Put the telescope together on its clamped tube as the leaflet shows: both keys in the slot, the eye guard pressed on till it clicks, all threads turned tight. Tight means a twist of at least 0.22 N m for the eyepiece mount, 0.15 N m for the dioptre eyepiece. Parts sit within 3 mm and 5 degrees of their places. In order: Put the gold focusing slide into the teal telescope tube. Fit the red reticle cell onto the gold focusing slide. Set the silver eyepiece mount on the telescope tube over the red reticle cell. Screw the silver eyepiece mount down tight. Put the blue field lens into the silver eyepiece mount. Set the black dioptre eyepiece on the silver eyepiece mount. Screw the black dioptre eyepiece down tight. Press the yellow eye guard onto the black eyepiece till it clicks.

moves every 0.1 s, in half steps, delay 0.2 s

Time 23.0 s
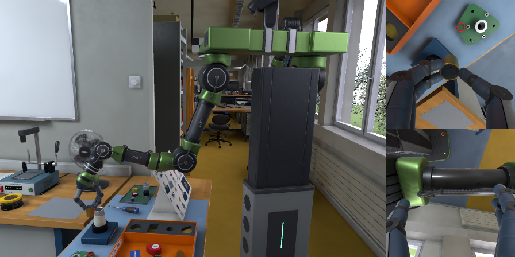C510 R633484588500600501482499598126t500425645i512574647m488574647e627506645 L396631500500600501421500439022t500520645i512481646m488481646e495587526

B539492501
B531494500
B518496500
hold
hold
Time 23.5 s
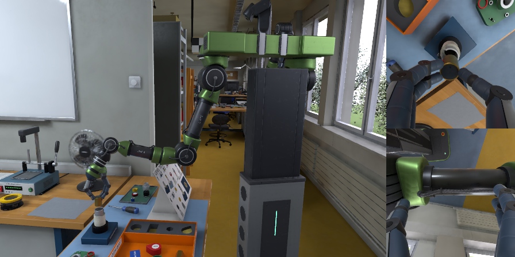C510 R633485612500600499482501598126t500425645i512574647m488574647e627506661 L397631522500600499421499439022t500520645i512481646m488481646e495587542

hold
hold
hold
hold
hold
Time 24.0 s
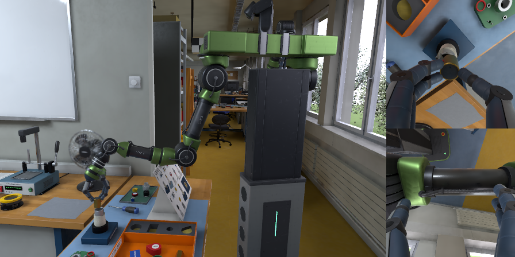C510 R633484607500600500481500598126t500425646i512574647m488574647e627506663 L397631518500600500421500439022t500520645i512481646m488481646e495587543

hold
hold
hold
hold
hold
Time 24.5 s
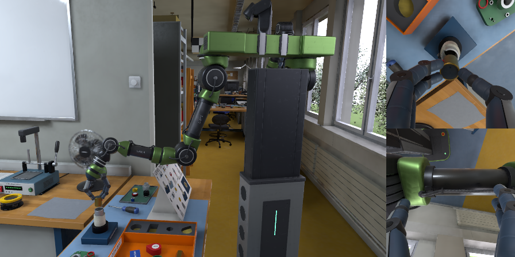C510 R633484608500600500481500598126t500425646i512574647m488574647e627506663 L397631519500600500421500439022t500520645i512481646m488481646e495587544

hold
L505506503
L507516502
L506526500
L506530498
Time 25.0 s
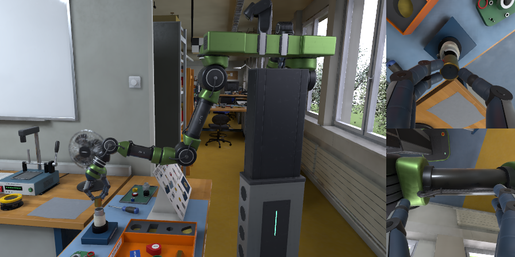C510 R633484609500600500481500598126t500425646i512574647m488574647e627506663 L397632520500600500421500439022t500520645i512481646m488481646e495587544

L504534499
L504534499
R504500499 L502534499
L502532499
L502522499
